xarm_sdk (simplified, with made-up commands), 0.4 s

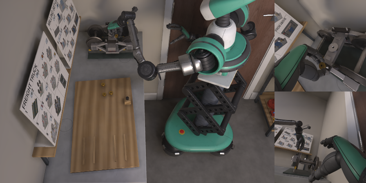R 363 -97 90, 70 69 -15, 29 -9 95, 96, tips 15 -12 123, 21 106 124, 4 106 125, -13 107 122, -28 104 102. L 617 159 177, 0 0 -100, -100 2 0, 16, tips 15 -30 124, 24 -62 125, 6 -61 125, -10 -43 56, -22 -42 51. Base. Camera -150 1215 1299, 31 -52 -79, -87 -50 -1
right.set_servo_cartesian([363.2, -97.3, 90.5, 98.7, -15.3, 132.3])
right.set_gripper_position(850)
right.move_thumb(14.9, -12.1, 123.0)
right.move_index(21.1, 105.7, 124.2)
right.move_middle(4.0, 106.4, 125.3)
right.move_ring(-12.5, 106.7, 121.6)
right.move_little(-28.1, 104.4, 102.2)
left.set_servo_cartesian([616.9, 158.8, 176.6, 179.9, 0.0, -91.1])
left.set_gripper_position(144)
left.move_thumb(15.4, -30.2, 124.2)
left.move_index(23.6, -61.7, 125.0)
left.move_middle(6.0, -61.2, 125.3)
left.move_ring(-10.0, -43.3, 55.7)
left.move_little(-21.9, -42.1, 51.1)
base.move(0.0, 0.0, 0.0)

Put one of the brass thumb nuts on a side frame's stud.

right.set_servo_cartesian([362.9, -97.2, 90.5, 98.7, -15.3, 132.3])
right.move_thumb(14.9, -12.0, 123.1)
right.move_index(21.1, 105.6, 124.3)
right.move_middle(3.9, 106.3, 125.3)
right.move_ring(-12.6, 106.7, 121.6)
right.move_little(-28.1, 104.3, 102.2)
left.set_servo_cartesian([617.8, 158.6, 165.2, 180.4, -0.2, -91.1])
left.set_gripper_position(15)
left.move_thumb(16.2, -39.7, 121.7)
left.move_index(22.7, -58.5, 123.9)
left.move_middle(5.9, -54.8, 122.3)
left.move_ring(-10.3, -42.7, 55.7)
left.move_little(-21.4, -41.7, 51.3)
base.move(-0.1, 0.0, 0.0)
